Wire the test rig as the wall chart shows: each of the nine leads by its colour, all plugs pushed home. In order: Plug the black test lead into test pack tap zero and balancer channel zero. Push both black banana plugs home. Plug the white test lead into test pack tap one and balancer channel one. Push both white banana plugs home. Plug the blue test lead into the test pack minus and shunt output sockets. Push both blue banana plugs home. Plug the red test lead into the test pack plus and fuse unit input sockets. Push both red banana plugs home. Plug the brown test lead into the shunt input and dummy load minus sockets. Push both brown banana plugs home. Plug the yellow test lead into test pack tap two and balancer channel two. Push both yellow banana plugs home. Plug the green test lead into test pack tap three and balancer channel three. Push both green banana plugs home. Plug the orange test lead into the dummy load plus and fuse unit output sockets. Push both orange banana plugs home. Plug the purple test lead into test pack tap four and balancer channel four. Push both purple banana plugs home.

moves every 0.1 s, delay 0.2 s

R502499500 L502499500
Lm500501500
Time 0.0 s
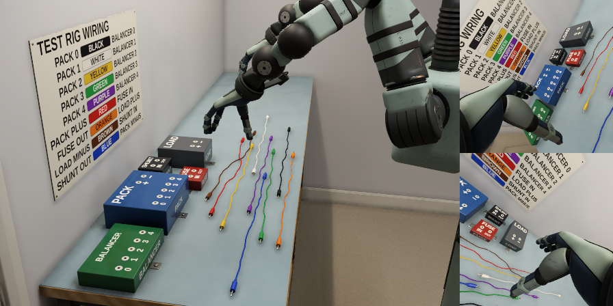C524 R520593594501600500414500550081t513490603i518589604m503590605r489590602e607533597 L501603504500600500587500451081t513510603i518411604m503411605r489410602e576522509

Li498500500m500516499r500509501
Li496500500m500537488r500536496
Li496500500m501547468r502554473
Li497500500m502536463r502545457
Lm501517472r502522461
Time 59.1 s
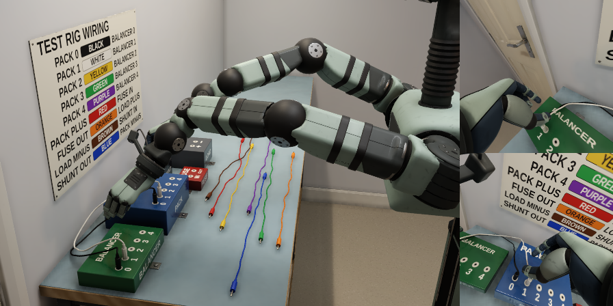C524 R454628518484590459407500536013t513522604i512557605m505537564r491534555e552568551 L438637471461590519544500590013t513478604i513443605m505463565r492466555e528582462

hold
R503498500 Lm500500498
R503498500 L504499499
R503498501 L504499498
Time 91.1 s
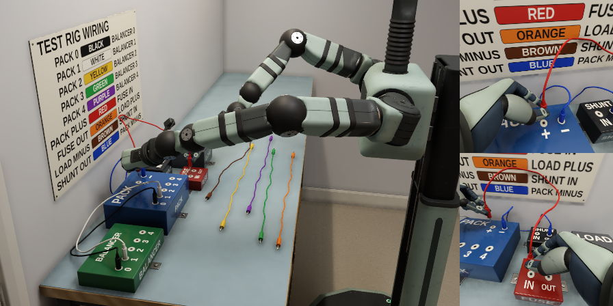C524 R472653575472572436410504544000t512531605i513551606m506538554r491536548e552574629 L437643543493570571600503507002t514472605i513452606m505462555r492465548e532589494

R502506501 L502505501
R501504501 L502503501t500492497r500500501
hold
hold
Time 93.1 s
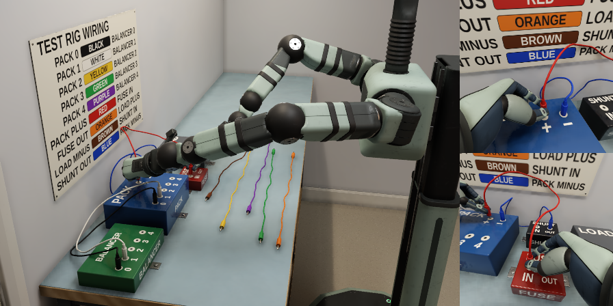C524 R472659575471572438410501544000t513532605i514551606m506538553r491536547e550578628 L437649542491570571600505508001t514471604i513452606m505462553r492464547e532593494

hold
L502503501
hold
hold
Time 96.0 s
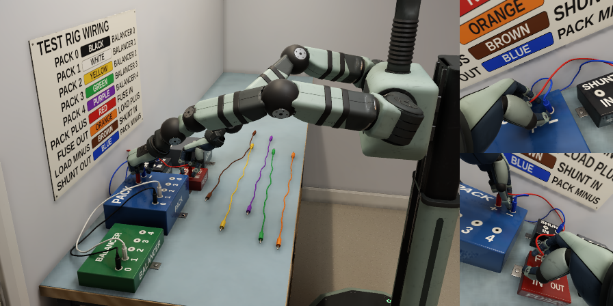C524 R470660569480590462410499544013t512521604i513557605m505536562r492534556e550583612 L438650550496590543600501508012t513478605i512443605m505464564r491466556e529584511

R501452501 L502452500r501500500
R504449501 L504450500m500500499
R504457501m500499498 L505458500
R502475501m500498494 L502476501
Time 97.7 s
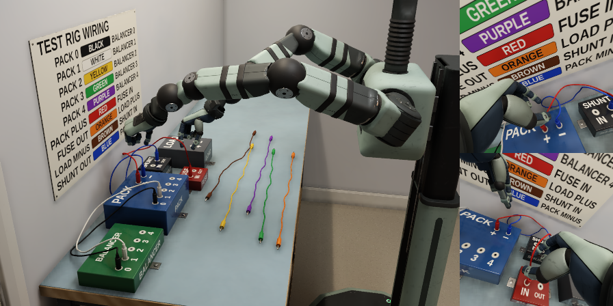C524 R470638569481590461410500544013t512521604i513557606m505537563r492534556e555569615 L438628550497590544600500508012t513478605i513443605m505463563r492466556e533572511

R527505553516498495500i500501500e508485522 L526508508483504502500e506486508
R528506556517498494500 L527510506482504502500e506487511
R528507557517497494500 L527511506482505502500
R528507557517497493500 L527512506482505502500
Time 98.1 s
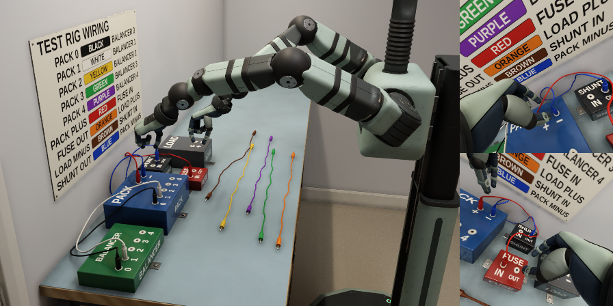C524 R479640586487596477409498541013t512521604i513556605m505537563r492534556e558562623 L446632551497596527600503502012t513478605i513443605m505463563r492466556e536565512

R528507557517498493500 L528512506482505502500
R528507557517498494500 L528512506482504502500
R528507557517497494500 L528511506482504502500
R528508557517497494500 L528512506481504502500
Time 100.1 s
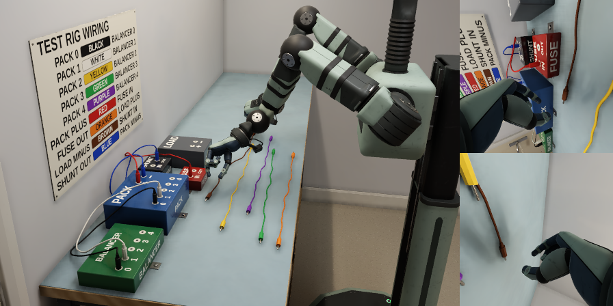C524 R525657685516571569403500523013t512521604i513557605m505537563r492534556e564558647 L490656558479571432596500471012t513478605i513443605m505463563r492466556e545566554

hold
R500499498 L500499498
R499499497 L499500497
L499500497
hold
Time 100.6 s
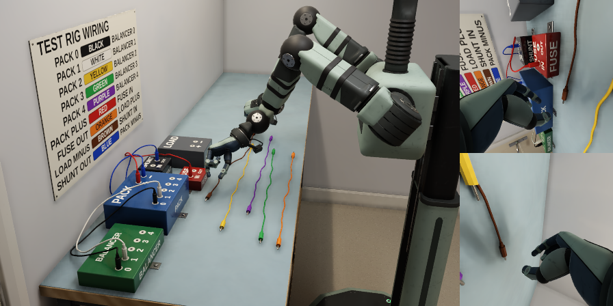C524 R525657685517571569403500524013t512521604i513557605m505537563r492534556e564558647 L489656557479571432596500471012t513478605i513443605m505463563r492466556e545566554

hold
R501501499 L501501499i500501500
R501511499 L499511500t500497499i501503499r500500499e492514499
R501522499t501504499i501495499m500500499r500500499 L497522500500499500500t500493498i501507498m500500498r500500498e486525499
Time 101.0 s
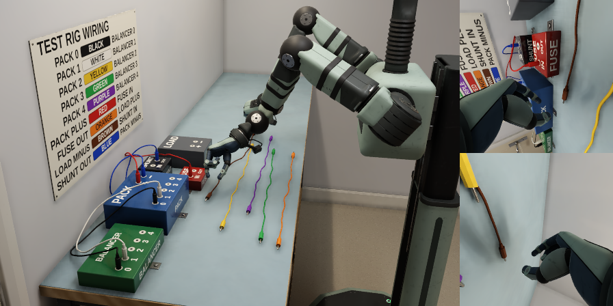C524 R524657685517571569403500524013t512521604i513557605m505537563r492534556e564558646 L489656557479571432596500471012t513478605i513443605m505463563r492466556e545566554

R500527499t501501500i500499500r500501500 L496528500t500498500i500502500m500500499r500500499e487528501
R500525499500499500500t501501500i500499500 L495526500t500495499i500504499m500500499
R501521499t500505499i500495499m500500499r500500499 L497521501t500492498i501507498m500500497r500500498
R502516499t500499500i499500500m499500500r500499500 L498516500t500501501i500499501m500500501r500500501
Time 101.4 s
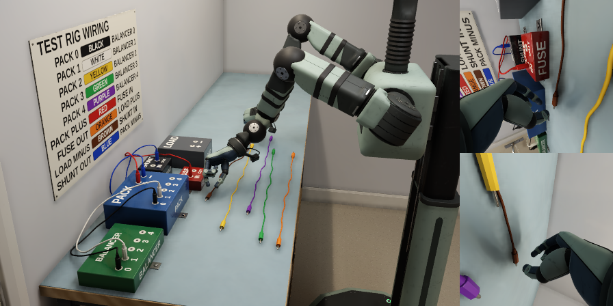C524 R524666684517571569403500524010t513523604i513555605m506537562r492534555e560565646 L487665557480571432596500472006t513474604i513448605m505463561r492466555e541574554

R501512499t500502501i500497501m500500501 L499512499t499501502i499499502
R501508499t500501501i500498501m500500501r500500501 L499509499t499501502i499495502
R501504499t500503500i501496500 L500507499t500496500i500498500
Rt500505500i501494500 Lt500494500
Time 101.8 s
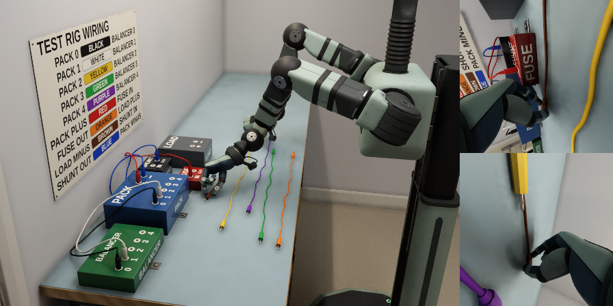C524 R524672685516571569403500523008t512524604i513553606m505536562r492533555e556572646 L486672558480571432596500472004t512473605i513448606m505464562r492466555e539581556

Rt500505500i501493500 Lt501494500
Ri501492499 Lt501495498i500504499
Rt500504500i501490499 Lt502491497i501509498m500500497r500500498
Rt500502499i501492498 Lt502487495i502514496
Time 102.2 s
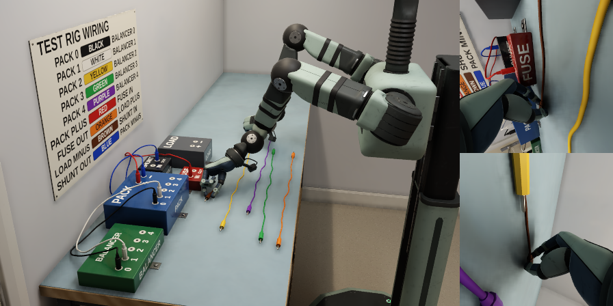C524 R524672684516570569403499523003t512528605i513552607m505536563r492534556e556572646 L486672557480570432596500472002t512470605i513448605m505463562r492466556e539582556

Rt501507498i502487496m500500498r500500498 Lt502488495i502512496r500500497
R502501499t502512495i503483493m500500497 L502500500t502487495i502512496m500500497
R502493497t502513495i503482493r500500497 L503492501r500500498
R502482495t502514495i503482493m500500497 L503481503m500500497r500500498
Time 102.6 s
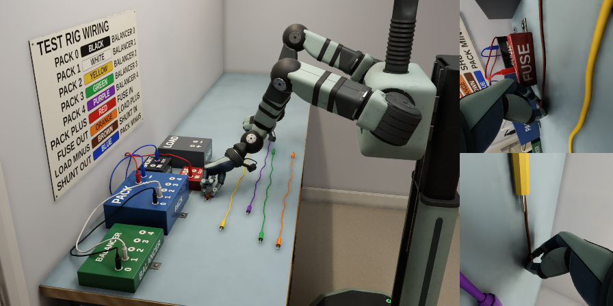C524 R524672684515570569403499523001t512529604i513550607m505537562r492534555e556572646 L486672558480570432596500472000t512469604i513450605m505463560r492466553e539582556

R500467493t501512496i502486495m500500497r500500498 L503466505t502490497i502511497m500500497r500500498
R499456491500501500500t501508498i502491497r500500498e519466499 L504457506500499500500t501494498i501507498r500500498
R499446490498504501500t501507498i502492498m500500497r500500498 L503446507502494500500t501495499i501505499m500500498r500500498
R499441489495508501500i501492498r500500498 L501441509505488499500r500499498
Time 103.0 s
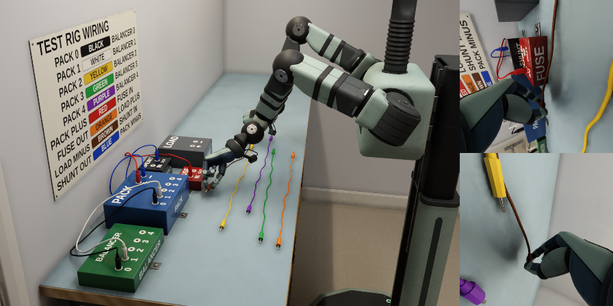C524 R524661682516571569403500523001t512529604i513548606m505537558r492534552e561562645 L486661560480571432596500472000t512469604i513450605m505463556r492466550e542572555

R498443485488511503500t501508498r500501498 L500443513512484497500
R497449481481511506500 L500450517520483497500e511474488
R495458477476509509500 L498459518525486498500e507477482
R492465475475507510500 L495466518527489498500
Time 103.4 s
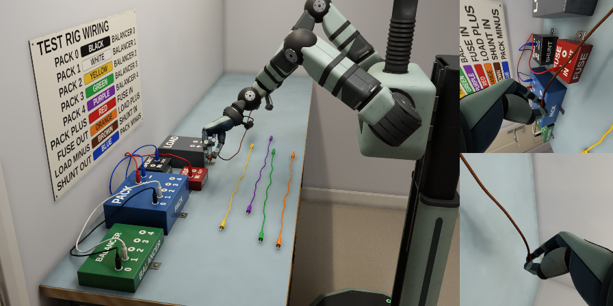C524 R523639676521581554407500536002t513529604i513548607m505537555r492535549e577545647 L487638566495581442600500492001t512470605i514449605m505463555r492465549e548559551

R488471473474505510500 L491472516529492499500
R485475471473504511500 L487475514530494500500
R482479470473503512500 L485479513530496501500
R481481470473502513500 L484481512530498501500
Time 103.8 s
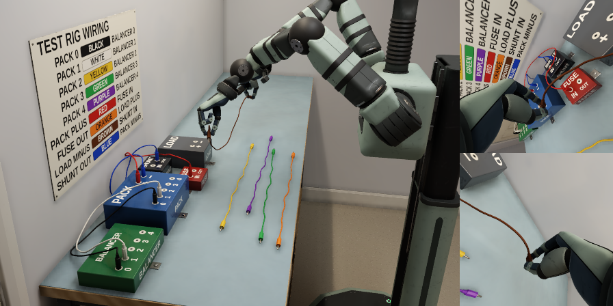C524 R519628666513596524410502543001t513529604i513548607m505537555r492535549e589540654 L484628573502596474600499504001t512470605i514449605m505463555r492465549e548554543

R479483470473500513500 L482483511530499502500
R478485469473500513500t501508498i501491497 L480485510530500502500
R474487468473500513500 L477487509530500502500
R471488467474500513500t501509497i502490496m500501499r500501499 L474489508530500501500t502493498i501507498
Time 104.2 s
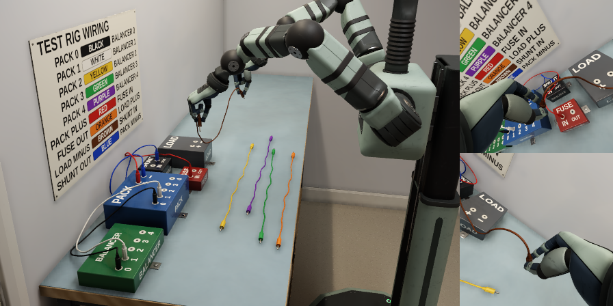C524 R510621652495599485410503544001t513529604i513548607m505537555r492535549e596543664 L477620580500599516600499506001t512470605i514449605m505463555r492465549e544553526

R466490467474500513500t502511496i502489496 L469490505530500501500
R462491466474500512500t502513496i502488496m500501498r500501498 L464491502530500502500t502492497i501508497r499499500
R454494468479500510500t502513496i502487496 L456494493524500502500t501491497i501509497m500499499r499499499
R449499471486500507500t501514495i502485494 L450501486516499501500t501489496i501510496
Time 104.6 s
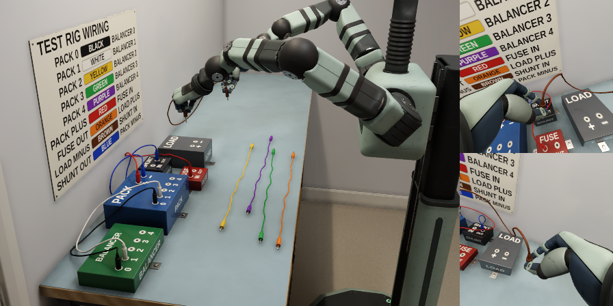C524 R496616638479584450410503543002t513529604i513548606m505538555r492536548e594551673 L465615585498583555600498506001t513470605i514449605m505463555r492465549e539561511

R455517477493501504500t502514495i503484494m500500499 L455519484508499501500t501491497i501509497m500499498r500499499
R467534484t501514495 L468538487503499501500t501492498i501507498m500500499
R481542491 L482546492t501491497i502508497
R491540496500501501500t501510497i501488496 L491544496t501494498i501505498
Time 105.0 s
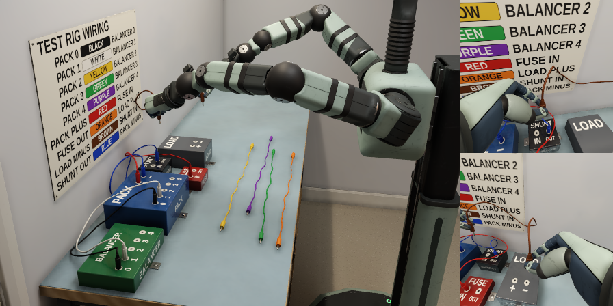C524 R475621626472572436410504543001t513529604i514548606m506538553r491536547e575562668 L444622580497570571600498506001t513470604i513450605m506462553r491464547e531577509

R497537499t501506498i500492497e484525500 L497539497500499500500t500494498m500500501r500501501
R499532499t501507498m500500501r500500501 L500534498
R500525499 L500528500m500501502
R501519500i501492498m500499502 L501522500
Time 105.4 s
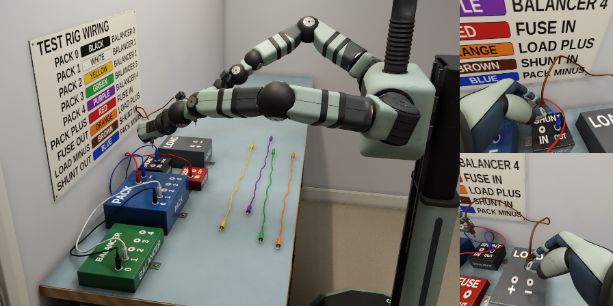C524 R472635625471571436410503544002t513529604i513548606m506538553r492536547e570569667 L442637579496570571600498507001t513469604i513449605m506462553r491464548e529585511

R501512500 L501512500
L502503499500500501500
hold
hold
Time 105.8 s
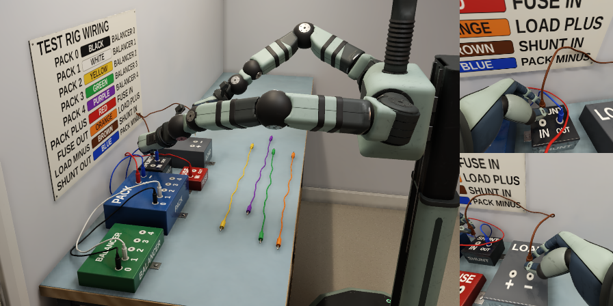C524 R472643625471571436410503544002t513529604i513549607m506537555r491536548e567574667 L441645579496570571600499507001t512469604i513449605m506463555r491465548e528591511

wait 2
R502499500
L502499501
R502499501
hold
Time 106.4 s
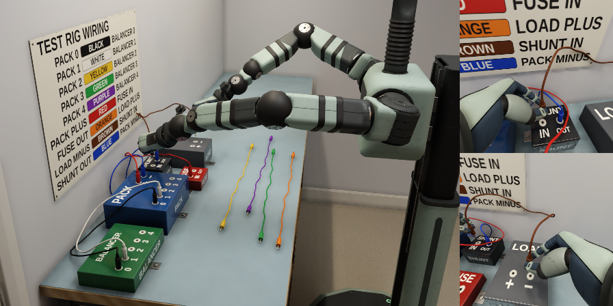C524 R472642625471571436410503544002t513529604i513549607m506537555r491536548e567574667 L441645579496570571600499507001t512469604i513449605m506463555r491465548e528591511

hold
hold
R501499499503500503500 L501502499499500502500
R502499499505500505500 L502505498498500503500
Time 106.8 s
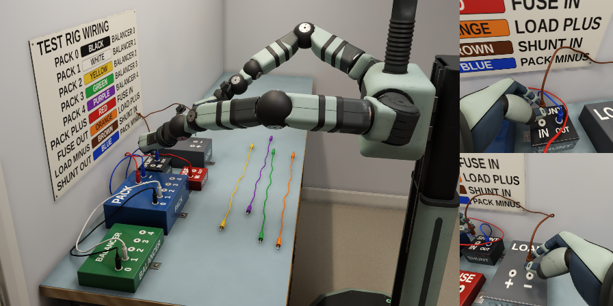C524 R472642625471571436410503544001t513529604i513549607m506537555r491536548e567574668 L441645579496570571600499507001t512469604i513449605m506463555r491465548e528591511

R502500499504500504500 L502505498
L502502499500500501500
hold
R501499500 L501499500
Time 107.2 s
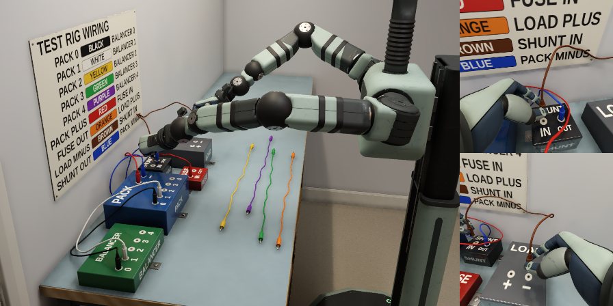C524 R472643625468573439410497544002t513529604i513549607m506537555r491536548e567573667 L441647579494571570600502507001t512469604i513449605m506463555r491465548e528591511

hold
hold
R501506500 L502502500
R501512500 L502506500
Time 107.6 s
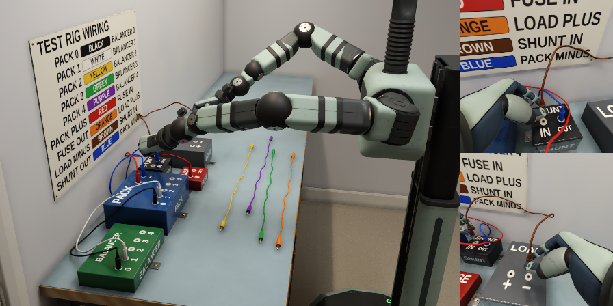C524 R472643625468573439410497544002t513529604i513549607m506537555r491536548e567573667 L441647579494571570600502507001t512469604i513449605m506463555r491465548e528592511

R501513500 L501508500
R500508500 L501507500
R501506500 L502505500
R502505499 L502504499
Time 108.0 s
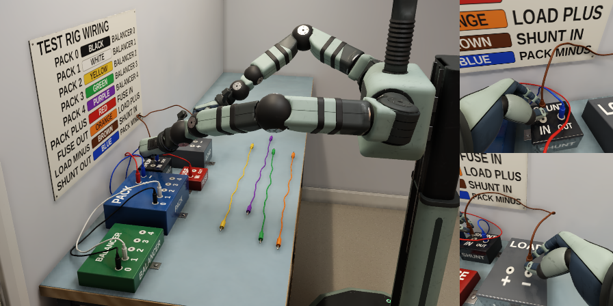C524 R472647625468573439410497544002t513529604i513549607m506537555r491536548e566576667 L441650579494571570600502507001t512469604i513449605m506463555r491465548e528593512

L501502499
hold
R501500500
hold
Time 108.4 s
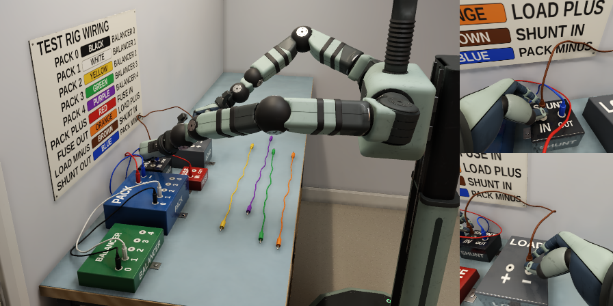C524 R472649625468573439410497544001t513529604i513549607m506537555r491536548e565577667 L441651579494571570600502507001t512469604i513449605m506463555r491465548e527594512

hold
hold
L502500500
R502501500 L503500500
R502502500 L502501499
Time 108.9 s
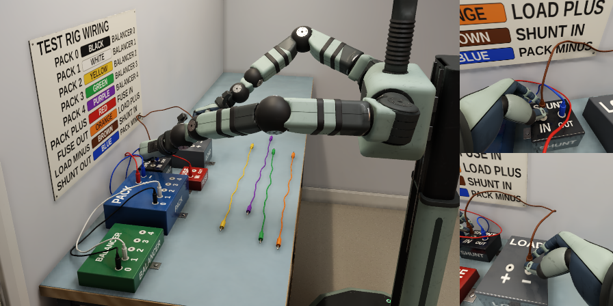C524 R472649625468573439410497544001t513529604i513548607m506537555r491536548e565577667 L441651579494571570600502507001t512469604i513449605m506463555r491465548e527594512

R502503500 L502502499
R501503500t501509498i502490497 L501503500
R501504500t501511497i502489496m500501499 L501504500i501507498
R501505499t501512496i502487495r500500499 L501504500t501493498i501508498m500499499
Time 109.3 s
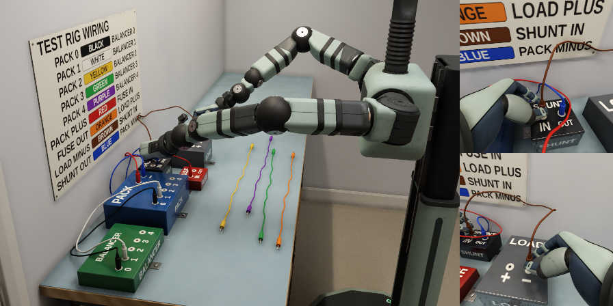C524 R472649625468573439410497544001t513529604i513548607m506537555r491536548e565577667 L442652579494571570600502507001t513469604i513449605m506463555r491465548e527594512

R501506499t500513495i502486495m500501498 L502505500t500491497i501509497r500500499
Rt500514495i502485495 Lt500490497i501511497m500499498r500499499
Ri503485494 Lt500489496i502512496
Ri503484494 Lt500487496i502513496
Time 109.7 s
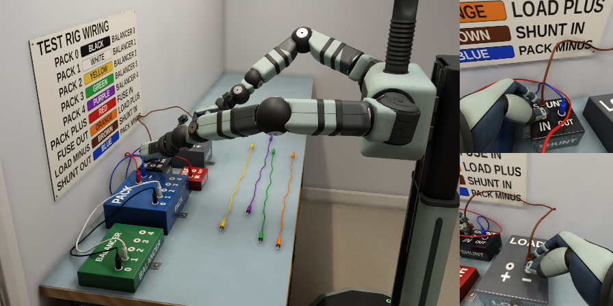C524 R472650625467572439410496544001t514529604i513548606m506538553r491536547e565578667 L442652579493571570600502507001t513469604i513450605m506462554r491465548e527595512

R501504500 L501502500
hold
Lt501487495i502512495
R502504500
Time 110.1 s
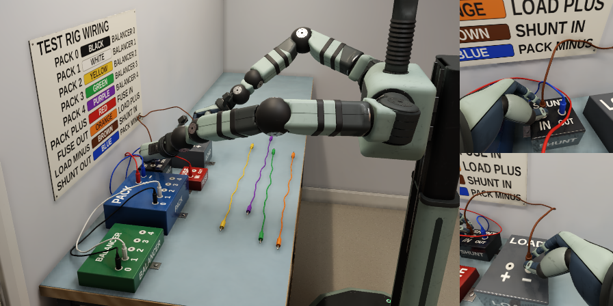C524 R472650625467572439410497544001t514529604i515548606m506538553r491536547e565578667 L442653579493571570600502507001t513469605i513450605m506462553r491464547e527595512

R502505501
hold
hold
hold
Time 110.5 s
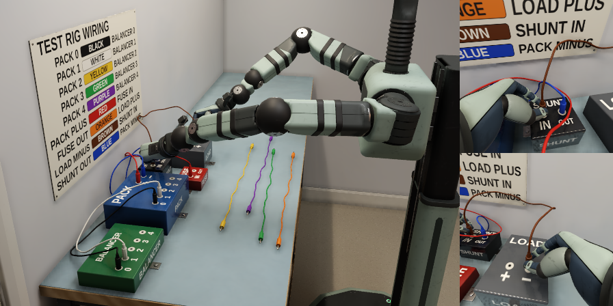C524 R472650625467572439410497544001t514529604i515548606m506538553r491536547e565578667 L442653579493571570600502507000t513469604i513450605m506462553r491464547e527595512

hold
R501501499t500510497i501488496 Lt500490497i501509497
R501500499t500504499i500496499 Lt500497499i500503499
R501499499501500499500t500499500i500501500 L502499501499500500500t500501500i500499500
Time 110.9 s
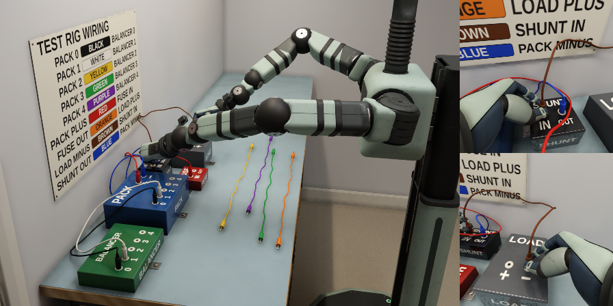C524 R472651625468572439410497544001t514529604i515548606m506538553r491536547e565578667 L442653579494571570600502507000t513469604i513450605m506462553r491464547e527595512

R500498497503500499500 L502497502497500500500
R499494494506500497500t500499500 L502493506493500499500t500501500
R498489490508500495500t500499500i500500499 L502489509490500498500t500501500i500499500
R497486487510500494500t500497500i500502500 L502487512487500498500t500503500i500498500
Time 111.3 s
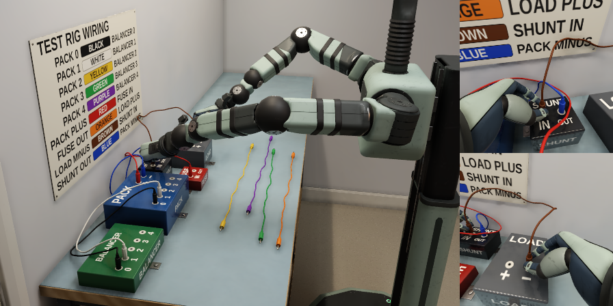C524 R472650624469576442410497544004t514528604i514550607m506538553r491536547e564576665 L442653580494575566600502507003t512471604i513448605m506462553r491464547e527593514

R498488487512500493500t500493500i499508499m500499503r500499502 L502488511485500499500t500507500i500495500m500501502r500501502
R497492487512501492500m500499506r500498505 L502492512485500499500m500502504r500501504
R497496488511501493500t499496500m500498506r500498506 L502496511486499498500m500502506r500501504
R498506492507500496500t499499500i499502500m500500506 L502505507491499499500m500501506r500501505
